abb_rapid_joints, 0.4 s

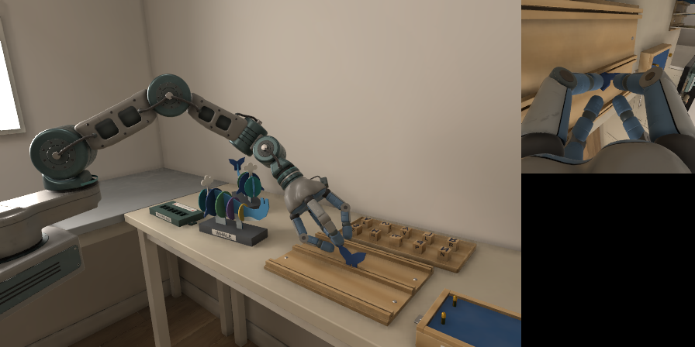R joints 6 49 58 73 42 15 81, 364 -604 62, -32 -67 -67, -84 -12 53, 26, tips 0 -22 158, 23 0 158, 0 22 157, -23 0 157. Torso joints 576. Base. Camera -316 -695 383, 91 35 -24, 34 -94 -6
MoveAbsJ [6.4,49.1,58.0,73.4,41.7,15.0,81.2], vmax, fine, tool0;
g_MoveTo 25.6;
Set_thumb [0.0,-22.3,157.7];
Set_index [22.6,0.0,157.6];
Set_middle [0.0,22.2,157.2];
Set_ring [-22.9,0.0,157.3];
Set_torso [575.9];
Set_base [0.0,0.0,0.0];

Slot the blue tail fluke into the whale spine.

MoveAbsJ [8.2,48.3,61.7,71.7,40.8,12.3,81.9], vmax, fine, tool0;
g_MoveTo 25.7;
Set_index [23.4,0.0,157.4];
Set_middle [0.0,22.2,157.3];
Set_ring [-23.5,0.0,156.8];
